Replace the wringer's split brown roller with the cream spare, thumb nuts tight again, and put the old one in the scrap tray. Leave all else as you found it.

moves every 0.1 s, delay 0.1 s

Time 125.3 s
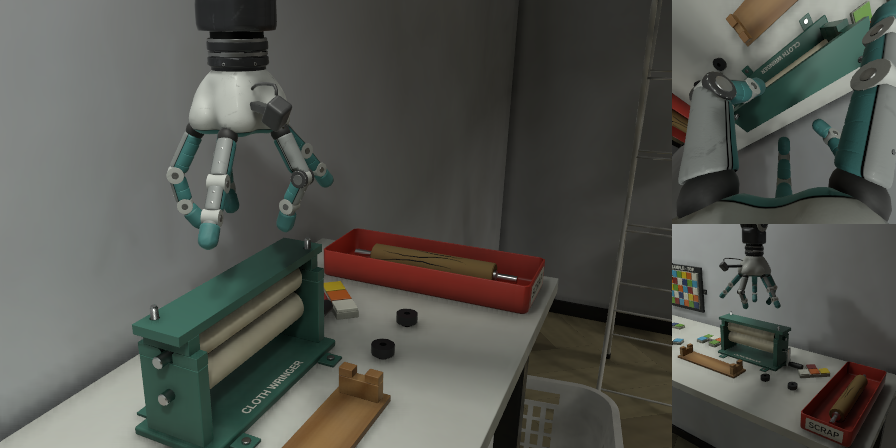C518 R475550413500600500411500545080t500453647i610465632m528539647r472539646l388463629e554438373

R519511508
R510509504
R504503501
hold
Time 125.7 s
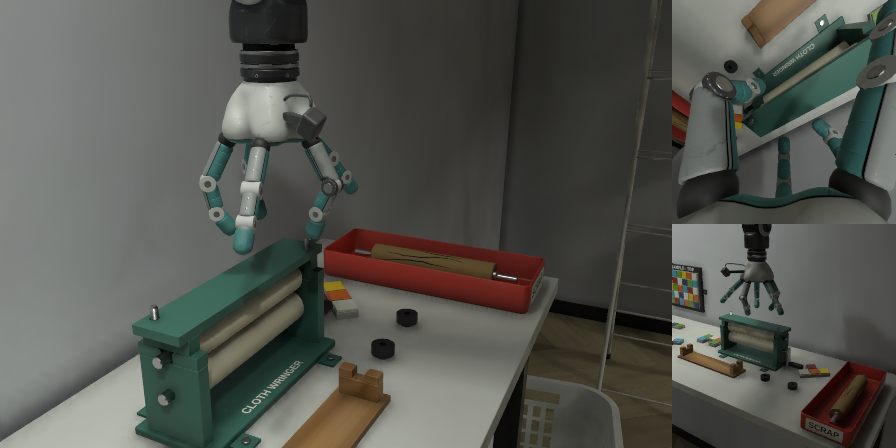C518 R481554416500600500411500545080t500453647i612464630m528539647r472539646l387463629e557435375

hold
Rt500499500
Rt500493502i497501503m503505501r497505502l503501503
Rt500480504i488503509m511516503r489516504l512504510
Rt500467501i479506514m520527501r481527502l521507514
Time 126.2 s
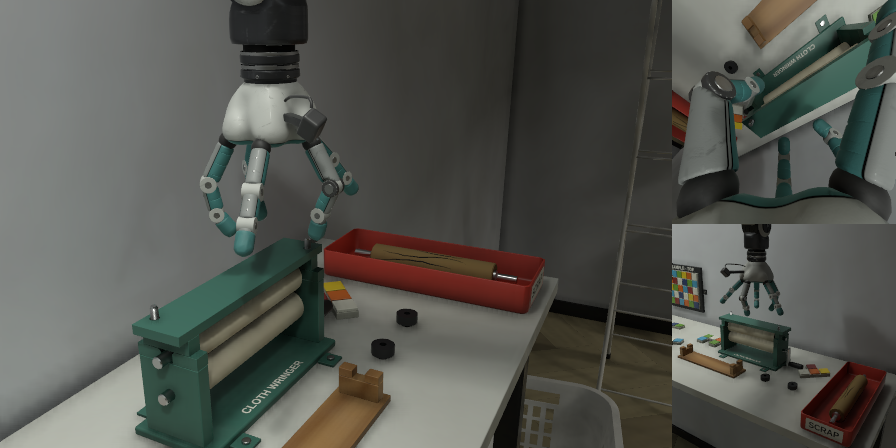C518 R481554416500600500411500545086t500449648i611464631m530541648r470541647l389464630e557435375

Rt500468498i477507514m521528498r479528498l523508514
Rt500478496i483506509m515520496r485520496l517506509
Rt500488497m507510497
hold
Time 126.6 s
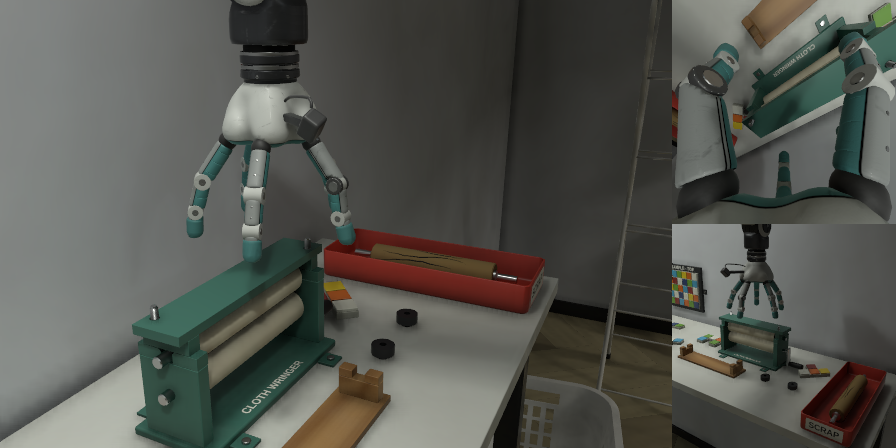C518 R481554416500600500411500545158t500414647i588471646m551571647r449571647l412472645e557435375

hold
hold
R507498503500498500500t500505500i498501500m499498500r501498500l502501500
R514497505500496500500t500509500i494502500m497495500r503495500l506502500
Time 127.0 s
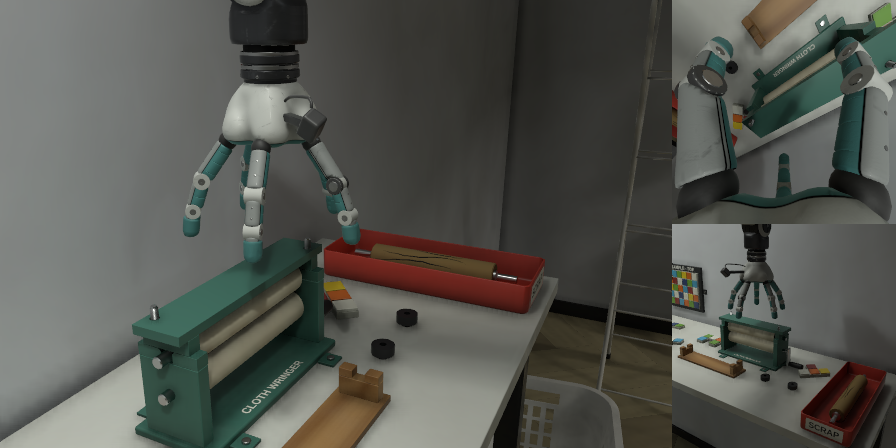C518 R482554416500600500410500545158t500410646i585472646m552572646r447573646l414472646e557435375

R518496507500495501500t500511500i492502500m495493500r505493500l508502500
R521496508500495501500t500511500i490503500m494492500r506492500l509503500
R525496509500494500500t500508500i490503500m494492500r506492500l510503500
R528495510500492500500t500506500i490503500m494491500r506491500l510503500
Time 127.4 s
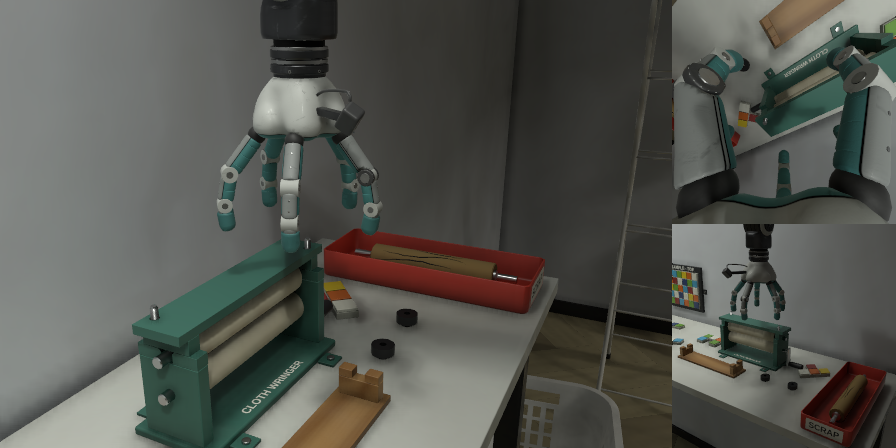C518 R490553419499600500407499538141t500423646i575476647m546564647r453564647l424475647e561432375

R530497511500492500500t500504500i490503500m493491500r507491500l511503500
R531500511500492499500t500504500i489503500m493491500r507491500l511503500
R529503511500492499500t500505500i489504500m493491500r507491500l511504500
R526507509500493500500t500507500i489504500m493491500r507491500l511504500
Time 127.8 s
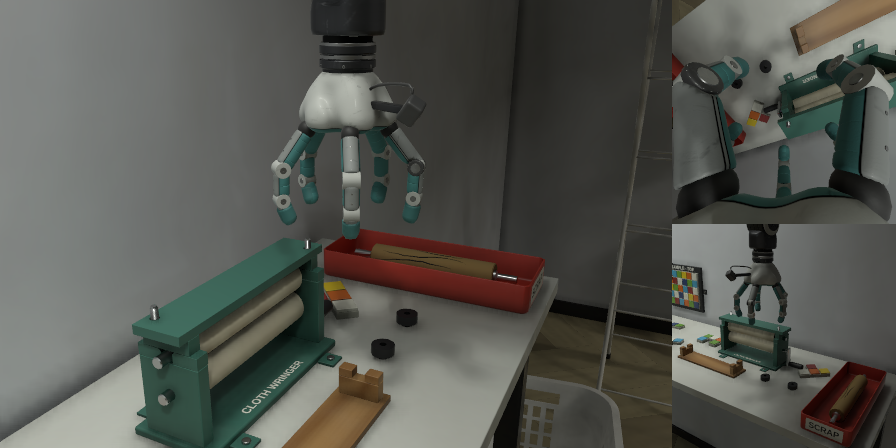C518 R502552424500600500403500526119t500430647i563479647m539553647r461554647l437479647e567427377

R522514508500494500500t500508500i489504500m493490500r507490500l511504500
R517520506500495500500t500509500i489504500m493490500r507490500l511504500
R511526504t500509500i489504500m493490500r507490500l511504500
R507529502500499500500t500509500i489504500m493490500r507490500l511504500
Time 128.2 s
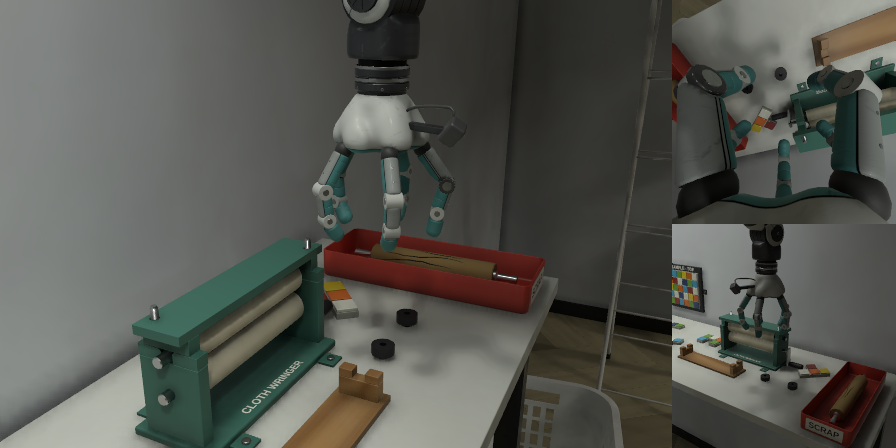C518 R511560427499600500402499517094t500439647i550484647m530542647r469542647l450484647e569427380

R505531501t500509500i488504500m493490500r507490500l512503500
R503531500t500509500i488503500m493490500r507490500l512503500
R501530500t500510500i488503500m493491500r507490500l512504500
R501528500t500511500i495501500m497496500r503496500l505502500
